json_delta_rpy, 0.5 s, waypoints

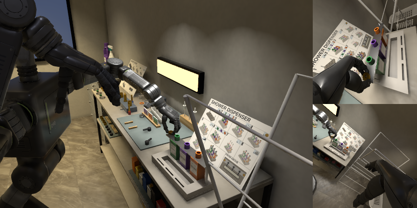R 323 -343 548, 0 0 -100, 89 45 0, 96, tips 15 -12 123, 21 106 124, 4 106 125, -13 107 122, -28 104 102. L 530 240 156, 0 1 -100, -93 37 0, 17, tips 16 -31 124, 24 -63 125, 6 -64 125, -10 -41 57, -21 -41 52. Base. Camera 488 -822 736, -2 93 -37, 100 2 -2

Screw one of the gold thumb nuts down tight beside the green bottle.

{"right": {"position": {"x": -0.6, "y": -0.5, "z": 0.0}, "thumb": {"thumb_x": 0.0, "thumb_y": 0.1, "thumb_z": 0.0}}, "left": {"position": {"x": 0.2, "y": 0.7, "z": 0.3}, "rotation": {"roll": -0.6, "pitch": 0.1, "yaw": -36.1}, "grip": 0.03, "thumb": {"thumb_x": -2.0, "thumb_y": -14.5, "thumb_z": -4.5}, "index": {"index_x": -2.0, "index_y": 7.4, "index_z": -2.0}, "middle": {"middle_x": 0.1, "middle_y": 10.3, "middle_z": -4.1}, "ring": {"ring_x": -0.4, "ring_y": -1.8, "ring_z": -1.2}, "little": {"little_x": 0.2, "little_y": -0.4, "little_z": -0.4}}, "base": {"forward": -0.1, "left": 0.1, "turn_left": 0.0}}
